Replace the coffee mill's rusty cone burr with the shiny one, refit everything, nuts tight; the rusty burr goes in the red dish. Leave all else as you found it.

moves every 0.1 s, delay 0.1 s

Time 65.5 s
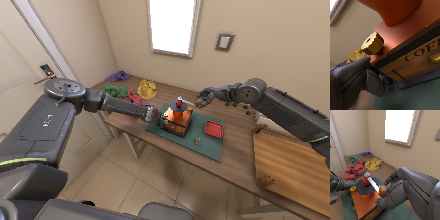C545 R541585350444583495486496599023t512515605i513564605m505536562r492534556l482533550e615566271 L490637359500600500483500401012t514478605i513445605m505462552r491465547l482465543e424553316

R500497500499490488500
R500497500499491490500
R499498500499493492500
R499499499500496495500
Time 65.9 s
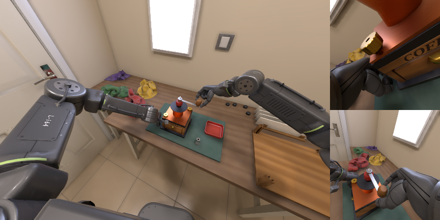C545 R541584350456589489474500597023t512515605i513564605m505536562r492534556l482533550e612563274 L490637359500600500483500401012t514478605i513445605m505462552r491465547l482465543e425553316

hold
hold
hold
R500499499
hold
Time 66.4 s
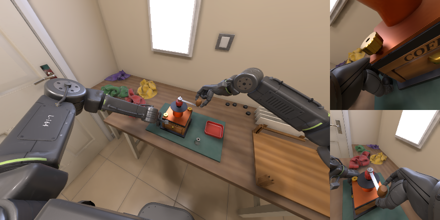C545 R541584350458590488473500596023t512515605i513564605m505536562r492534556l482533550e612563275 L490636359500600500483500401012t514478605i513445605m505462552r491465547l482465543e425553316

L500499499
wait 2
R499501500500499500500 Lt501494499i501506499
R499502500500498500500t500503500i500498500 Lt499500500i500501500
R499502500t500509500i500492500 Lt500501500i500499500
Rt500512500i500489500 Lt500501500i500499500
Rt500503500i500498500 Lt500502500i500498500
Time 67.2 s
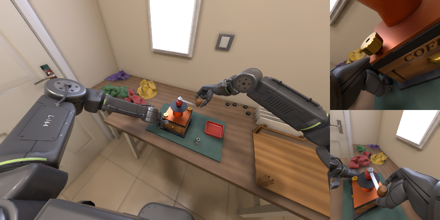C545 R541585350458590488472500596015t512520605i513560605m505536562r492534556l482533550e611563275 L490636359500600500483500401014t513480605i513443606m505462552r491465547l482465543e425553316

Rt501509498i501491498m500500499r500500498l501500499 Lt500503500i500497500
Rt502518494i503483494m500500497l501500498 Lt500507500i500493500m500501504r500501503l500500502
Rt502523492i503478492r500500497 Lt500505500m500500505l500501503
Rm500500497l501500498 Lm500500506r500501506l501503504
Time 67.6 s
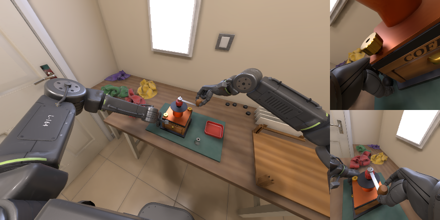C545 R541585350458590488472500596010t513524604i513557605m505536560r492534554l482533549e611563275 L490636359500600500483500401021t513484605i513438606m505463554r491466549l482465544e425553316

Rt502522492i503478492m500500497r500500498l501500498 Lt499501500m500500505l501501504
Rr500500498 Lm500500504l500500503
Rm500500497r500500498l500500498 Lm500500503r500500502l500500502
Lr500500502
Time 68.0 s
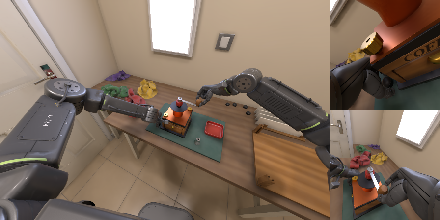C545 R541585350458590488472500596009t512524604i512556605m505536556r492533551l483533546e611563275 L490636359500600500483500401024t513486605i513436606m505463561r491466554l482467549e425553316

Rm500500497r500500498l500500498
Ll500500501
Rm500501498r500500498l500501498
R500498499
R499497499
R499495500m500501500r500501499l500501499 Ll501500500
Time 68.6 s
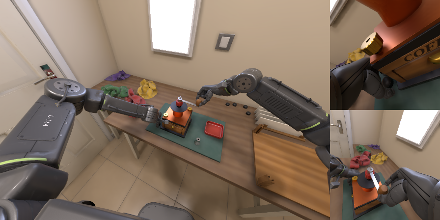C545 R541585350458590488472500596010t512524604i512557605m505537553r492533549l482534544e611563275 L490636359500600500483500401024t513486605i513436606m505463562r491466555l482467550e425553316

R499494500
R499493499
R499493499
R499492499i504477492r499501499
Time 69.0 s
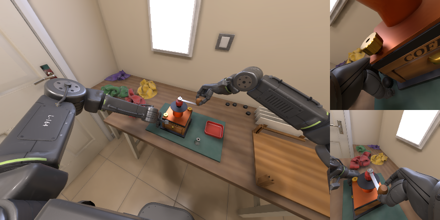C545 R541583350458590487472500596010t512524604i512557605m505538553r492534548l482535543e611562276 L490636359500600500483500401024t513486605i513436606m505463562r491466555l482467550e425553316

R499491499 L500498499
R500491499 L500488499e501490500
R500491499 L500475499t500501500i499499500
R500490498 L499461499500500497500t500504500i499496500
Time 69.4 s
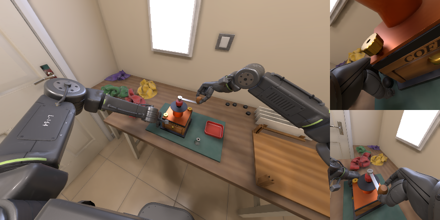C545 R541581350458590487472500596010t512524604i512557605m505538553r491535547l482535543e611561276 L490635359500600500484500401024t513486605i513436606m505463562r491466555l482467550e424550315

R499489498 L499452499499500494500
R499488498 L498443499499500491500i500497499e480472488
R499488499e499492502 L498437499498500489500e478469485
R500488499 L498433499498500488500
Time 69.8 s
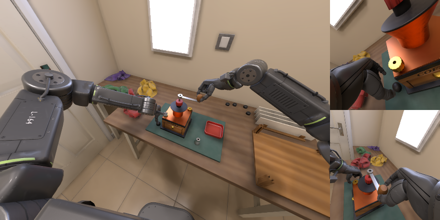C545 R541577350458590488472500596010t512524604i512556605m505538553r491535547l482535543e611559277 L490618359507600499484500401030t512490605i512432605m505463562r491466555l482467550e417540311

R500488498 L500432499498501487500
R503490495500501500500 L504436499498501487500
R506495491500502500500 L511443500497500487500e492483490
R512498485500503500500 L521456500497500488500e504487498
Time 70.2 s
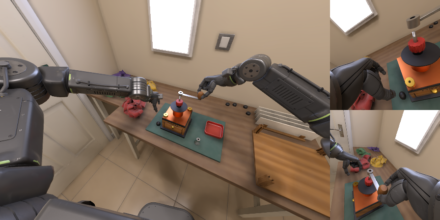C545 R541574350458590488472500596010t512524604i512556605m505538553r491535547l482535543e612557276 L491595359522597497483501401030t512490605i512431605m505463562r491466555l482467550e410533306

R517499480500504500500 L532469500498500488500e514491505
R522499473500505500500 L538482499498500490500
R527501467500507500500 L540489500499500491500
R529506463499508500500 L536494499499500492500
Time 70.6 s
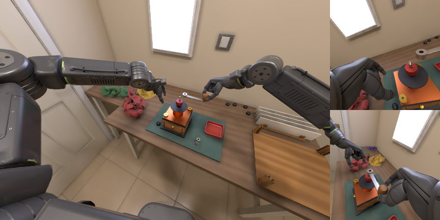C545 R547573343458590490477500597010t512524604i512556605m505538553r491535547l482535543e618557267 L502585360535594494483500401030t512490605i512431605m505463562r491466555l482467550e416530308

R529513463499510500500 L530495499499500493500
R523528470499510501500 L524497499499500495500
R515542479499511501500 L518497499500500496500
R507556488499511501500 L511499499
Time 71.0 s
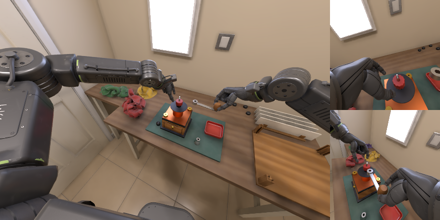C545 R556580332456590495489500599010t512524604i512556605m505538553r491535547l482535543e625560253 L513583360541591493483500401030t512490605i512431605m505463562r491466555l482467550e421531311

R502563494499511500500
R500567497500511500500e500518492 L501499500500500499500
R499567498500511500500
R499564498500510500500 L499499499
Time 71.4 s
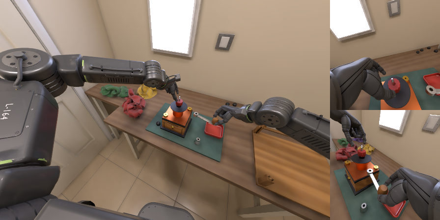C545 R558601330455589500502501600010t512524604i512556605m505538553r491535547l482535543e626566249 L515583360543590493483500401030t512490605i512431605m505463562r491466555l482467550e422532312

R499560498500509500500
R499553498500508500500
R499545498500506500500
R499537498500504500500t501521492i504477491r500501500
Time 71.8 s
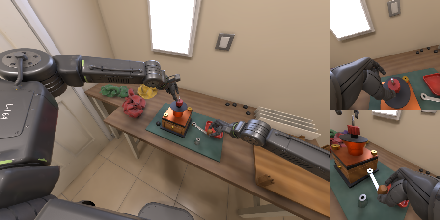C545 R558622330455589504513501599010t512524604i512556605m505538553r491535547l482535543e624574249 L515583360543590493483500401030t512490605i512431605m505463562r491466555l482467550e422532312

R500530499
R499521499
R500513499
hold
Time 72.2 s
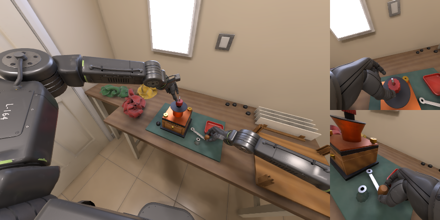C545 R558632330455589505515502599010t511524604i512556605m505538553r491536547l482535543e623578248 L515583360543590493483500401030t512490605i512431605m505463562r491466555l482467550e422532312

hold
hold
Rt502517495i503482494 L501506499
Rt501506499i501494499 L504512499
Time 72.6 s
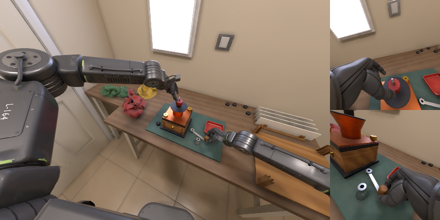C545 R558633330455589506515502599010t511524604i512556605m505538553r491536547l482535543e623579248 L515584360543590493483500401030t512490605i512431605m505463562r491466555l482467550e422532312

Rt500499500i500501500 L507518498e509506505
Rt500499500i500501500 L508520497
Rt500499500i500502500 L507517497
Rt500498500i500502500 L504511498
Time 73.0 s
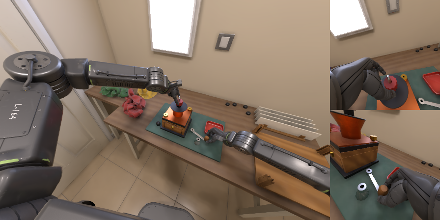C545 R558633330455589505515502599014t511522604i512559605m505538553r491536547l482535543e623578248 L518590360543590493483500401030t512490605i512431605m505463562r491466555l482467550e425534314

Rt500493500i500505500m500500501r500499501l500500501 L502506498
Rt501491500i500507500m500499504r500498503l501498502
Rt501493500i500505500m500498506r500499505l500498504
Rt501497500m500499506l500499503 L499499499t500497499i500503500
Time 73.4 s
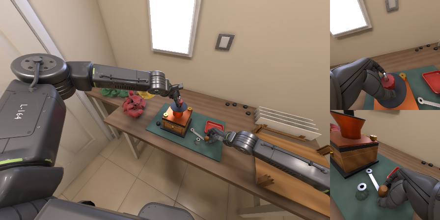C545 R558633330455589506515502599024t511514604i512565605m505537557r492534550l482533545e623578248 L518592359543590493483500401030t512490605i512431605m505463562r491466555l482467550e426535314

Rt501499500m500500505r500500502 Lt500491499i500509500
Rr500500502l501500501 Lt500497500i500505501
Rm500500502l501500501 Lt501494500i501506500r500500499l500500499
Rr500500502l500500501 Lt500499500i500501500r501500500l500500501
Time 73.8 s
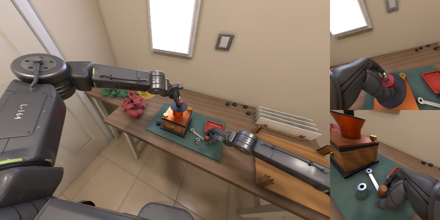C545 R558633330455589505515502599025t512513604i512565605m505537562r492534553l482533547e623578248 L518591359543590493483500401021t513484604i513438606m505463562r491466555l482467550e426535314

Rr500500502l500500501 Lt500496500i500506500r500500501l500500501
Rl500500501 Lt500498500i500503500
Rl500500501 Lt501493499i501509498m500500499r500500499l500500498
Rr500500501l500500501 Lt501487497i502513496m500500497r500500497
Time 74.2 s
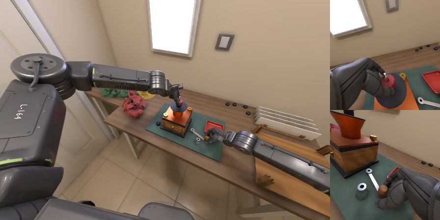C545 R558633330455589506515502599025t512513604i512565605m505536562r492534555l482533549e623578248 L518591359543590493483500401019t513483605i513440606m505463562r492466556l482467550e426535314

Rl500500501 Lt501485496i502514496l501500498
Rl501500501 Lt501484496i501514496m500500497r500500497l501500498
Lm500500497
Lr500500498l500500498
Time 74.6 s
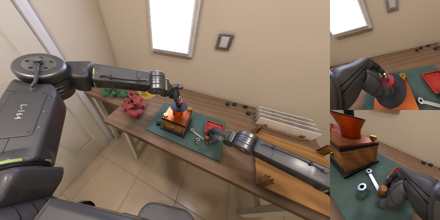C545 R558633330455589506515502599025t512513604i512565605m505536562r492534556l482533550e623578248 L518591359543590493483500401017t513482604i512441605m505463558r492466552l483467547e426535314

Lm500500497r500500498l500500498
R500498499
R504489499 Lm500500498r500500498l500499498
R508478498t500503500i500497500 Lm500500498r500500498
R510465498500500499500t501504500i501496500
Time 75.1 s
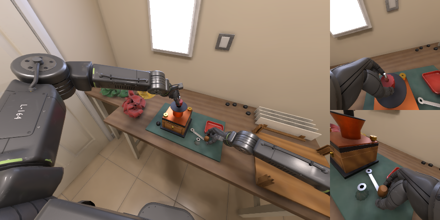C545 R559631330455589506515502599025t512513604i512565605m505536562r492534556l482533550e624577248 L518591359543590493483500401017t513482604i512441605m505463554r492467550l482467545e426535314

R507456498500500498500t501509499i501491499m500500499r500500498l500500499
R497448503500500497500t500501500i500498500m500500501r500499500l500500501e503479508 L499494499m500499499r500499499l500499499
R486444510500500497500i500501500m500500501l500500501 L499489499
R475445517500500497500r500500501l500500501 L499481499
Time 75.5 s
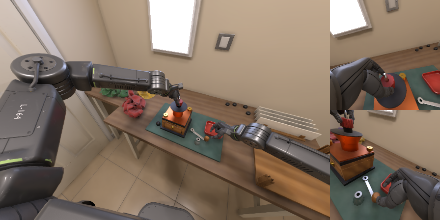C545 R560616331457590506516501599017t513518604i513560605m505536562r492534555l482533550e625570249 L518591359543590493483500401018t513482604i512441605m505462553r492466548l482466544e425534314

R467447521500500497500i500502500 L499475499
R463449524500500497500 L498467500r499499499l500500499
R462452525500500497500 L495463502e497483493
R460460527500501497500 L481472511e489489492
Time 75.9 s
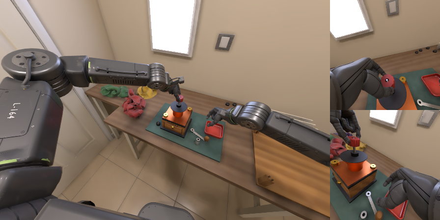C545 R550598338461592506516501599020t512516604i513562605m505536563r492534556l482533550e619567264 L518582359543590493483500401018t513482604i512441605m505462553r492465547l482465543e425530312

R459469528500501497500e468482549 L465485522
R459481529e466479545 L453500531
R460490529500500498500e466484539 L450510533
R465495526501500498500e467490533 L457523528
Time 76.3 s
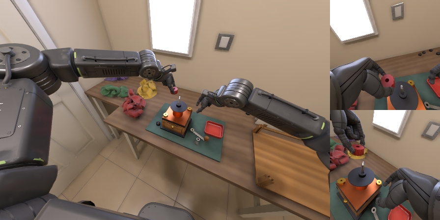C545 R536588348464593505517501599021t512516604i513562605m505536563r492534556l482533550e608561280 L507577367543590492483500401018t513482604i512441605m505462553r491465547l482465543e417531309

R470498522501500498500e472490526 L468534520
R477499516e478490519 L482549511
R483499512e481491515 L492559504
R486499510501500499500e484493512 L498565500
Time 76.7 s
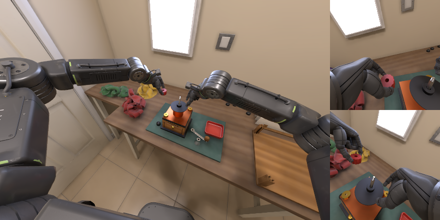C545 R526588356466594505516500599021t512516604i513562605m505536563r492534556l482533550e599558287 L497590374543590492483500401018t513482604i512441605m505462553r491465547l482465543e414539309

R488500509 L500568499
R492500506 L500565498
L500561498
L500554498
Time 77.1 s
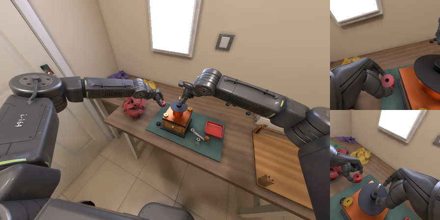C545 R522588359467594506516500599021t512516604i513562605m505536563r492534556l482533550e596556290 L496613374543590492483500401018t513482604i512441605m505462553r491465547l482465543e416550312

R500499498 L501548498t500485497i503514497r500499500e510528504
L501540498e511522504
L500532498e508519502
L500523499
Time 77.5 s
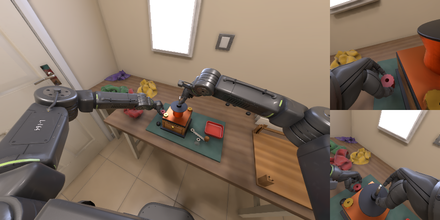C545 R522588359467594506516500599021t512516604i513562605m505536563r492534556l482533550e596557290 L496630374543590492483500401018t511481604i514441605m505462553r491464547l482465543e419559313

L500515499
hold
hold
hold
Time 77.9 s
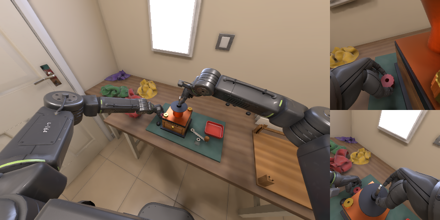C545 R522588359467594506516500599021t512516604i513562605m505536563r492534556l482533550e596557290 L496635374543590493483500401017t511481604i514441605m505462553r491464547l482465543e420562313

Lt503485497i501515496
hold
R499503499 Lt501493499i500508499
R498509500 Lt499500500i501500500
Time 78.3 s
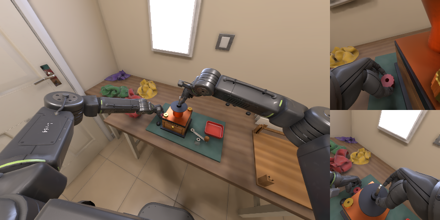C545 R522588359466594506516500599021t512516604i513562605m505536563r492534556l482533550e596557290 L496635374543590493483500401018t512481604i513440605m505462553r491464547l482465543e420562313

R495515500 Lt499501500i501499500
R494519500 Lt499501500i500499500
R494518500 Lt500502500i500498500
R495514500 Lt500503500i500498500
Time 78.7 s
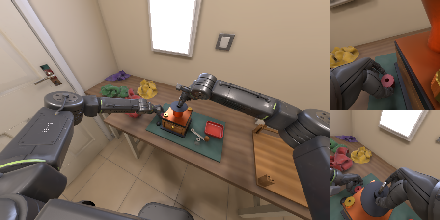C545 R520594359467594506516500599021t512516604i513562605m505536563r492534556l482533550e594560290 L496635374543590493483500401021t511483605i514438606m505462553r491464547l482465543e420562313

R497509499 Lt500508500i500492500m500501504r500500501l500500502
R498504499 Lt501507500m500502506r500502505l500501503
Li499495500m500502506r500501504l501502505
Lm500500505l500501502
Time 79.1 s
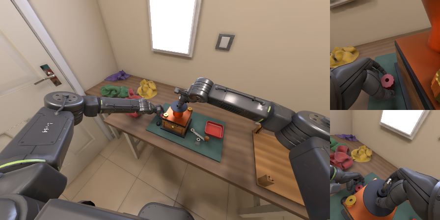C545 R519597359467594506516500599021t512516604i513562605m505536563r492534556l482533550e594561291 L496635374543590493483500401031t512491605i513431606m505464558r491466551l482466546e420562313

Rt500506500i500495500 Lm500500504r500502503l500500501
Rt500512500i500489500 Lr500502503l500500501
Rt500504500i500497500
Rt501507498i501494498m500500498r500500498l500500498
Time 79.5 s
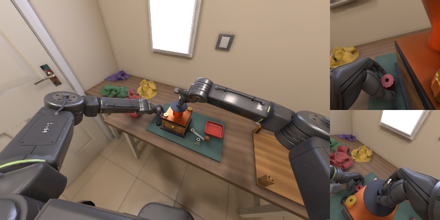C545 R519597359467594506516500599011t512522605i513557606m505536563r492534556l482533550e594561291 L496635374543590493483500401032t512491605i513430606m505464562r491467554l482467547e420562313

Rt501511496i501489496m500500497 Lr500499501l501500501
Rt502513496i502487496r500500497l501500498 Ll501500501
Rt501513497m500500497l501501498 Lr500499501l500500501
Rm500500497r500500498 Ll500500502
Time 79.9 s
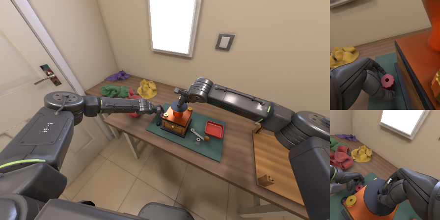C545 R519597359467594506516500599009t513524604i513556605m505536559r492534553l482533548e594561291 L496635374543590493483500401032t512491605i513430606m505464562r492466555l482467549e420562313

Ri501488497r500500498l500500498
Rt501513496m500500497r500500498l500500498
hold
Ri502487496m500500497r500500498l500500498
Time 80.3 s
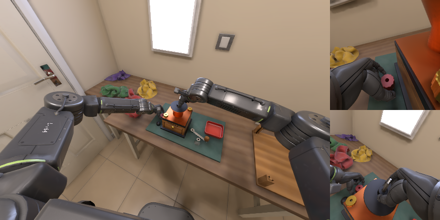C545 R519597359467594506516500599009t513524604i513556605m506537556r492534550l482534545e594561291 L496635374543590493483500401032t512491605i513430606m505464562r491466555l482467550e420562313

hold
hold
R501497499m500501499r500501498l500501499 L498494499
R501492499 L493484500
R500485498 L490470500500502500500t501495500i500504500
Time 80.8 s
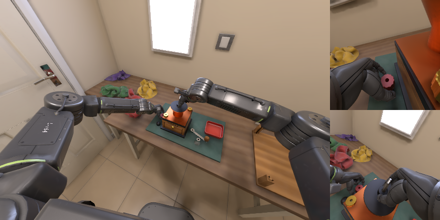C545 R519596359466594506516500599010t513524604i513556605m506537554r492534548l482534544e594561291 L496634374543590493483500401032t512491605i513430606m505464562r491466555l482467550e419561313

R500477498 L490458501500505500500
R500469498e498482503 L494448500500509500500i500504500e493460497
R500460499 L498440500500512501500t500496500i500504500
R507460502m500500499r500501499l500501499e501467500 L502440495500515501500t500496499i500505499e498476499
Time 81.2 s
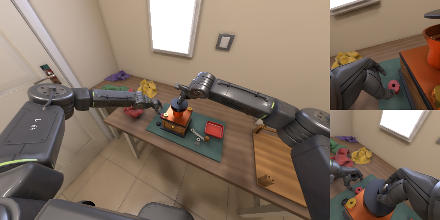C545 R519588359467594506516500599010t513524604i513556605m506537553r492534548l482535544e594556291 L493620375543590490477500403025t513487605i513435606m505464562r491466555l482467550e416549312

R519464506e506472496 L507447487500516500500t500499500i500503500e492482494
R535475513e513482491 L510461476500515499500t500498500i500504500
R550488519e518497488 L511478467500513499500t500493499i501508499m500500499r500500498l500500499
R559499523e519504487 L510492463500511500500t500499500i500499500m500500501r501500500l501500500
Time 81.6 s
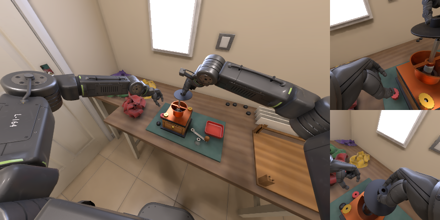C545 R527577363467594506516500599010t513524604i513556605m506537552r492535547l482535543e598548289 L495603370540590483460500408019t513484604i513439605m505464562r491466555l482467550e412543309

R563505524e519508486 L509499464500509500500r500500501
R559512522e514514490 L506500470500508500500r500500501
R550521518 L505500475499506500500
R537534513 L503500482499504500500t500501500
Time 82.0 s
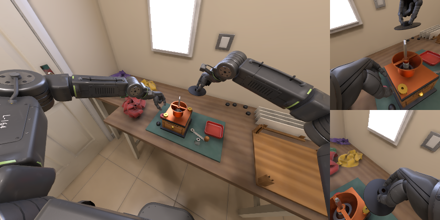C545 R547580371466594506516500599010t513524604i513556605m506537552r492535547l482535543e603553284 L497602359538590479451501413019t513483604i513438605m505464563r492466556l483467550e409542307

R525548509
R515559505 L501500495500501500500
R510565502
R507566501e497528498
